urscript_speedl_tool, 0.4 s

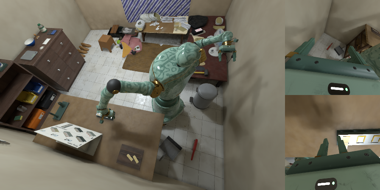R -435 1066 361, 3 100 -2, -100 3 7, 29. L 605 920 778, -5 44 -90, -99 -13 -1, 110. Base. Camera 1141, -13 87 47, 99 14 0

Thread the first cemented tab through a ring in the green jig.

speedl(in_tool([0.199, -0.111, 0.010, 0.15, 0.02, -0.53]), a=5) # right
rq_move(187) # right
speedl(in_tool([0.000, 0.000, 0.000, 0.00, 0.00, 0.00]), a=5) # left
rq_move(0) # left
set_base([0.000, 0.000, 0.000])
